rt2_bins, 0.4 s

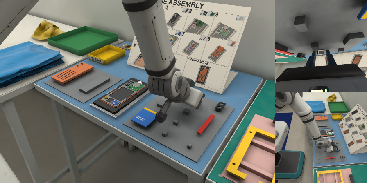R 689 -65 19, 75 7 -66, -7 100 3, 34. Base. Camera 137 -374 450, 59 60 -54, 70 -71 -2

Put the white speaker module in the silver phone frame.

0 127 128 128 126 128 128 220 128 128 128
